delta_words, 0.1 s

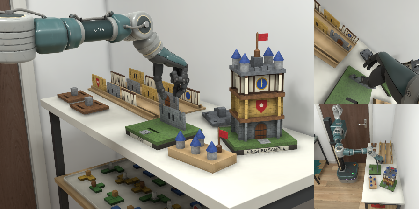R 22 335 1237, 3 100 -3, 83 -1 56, 28, tips 15 25 124, 24 68 126, 6 68 125, -10 40 62, -21 39 56. Base. Camera 438, -1 28 96, 100 4 0

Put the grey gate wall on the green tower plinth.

R left 1 up 1 away 49 cw 1 tipleft 1 open 1i500500500m500499500r500500502l500500501 B500500500
